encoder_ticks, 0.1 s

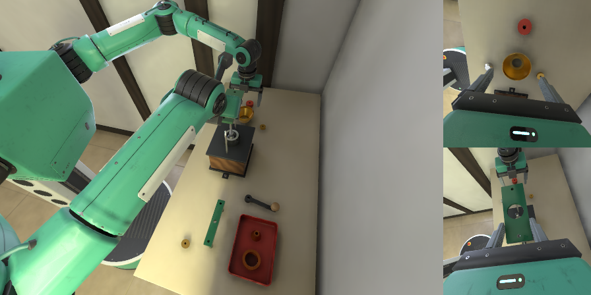R joints 104 27 -90 89 -68 57 -16, 646 40 1085, 15 62 -77, 97 -23 1, 55. L joints 100 38 -106 75 101 -83 -68, 707 287 911, -1 -1 -100, 97 -24 -1, 102. Torso joints 555. Base. Camera 689 -378 1474, -9 60 -80, 100 7 -6
3232,2350,1023,3064,1274,2701,1870,55,3188,2483,841,2905,3193,1106,1270,102,555,0,0,2048

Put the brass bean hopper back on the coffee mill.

3217,2353,998,3078,1261,2665,1869,45,3171,2485,839,2910,3180,1124,1271,102,555,0,0,2048
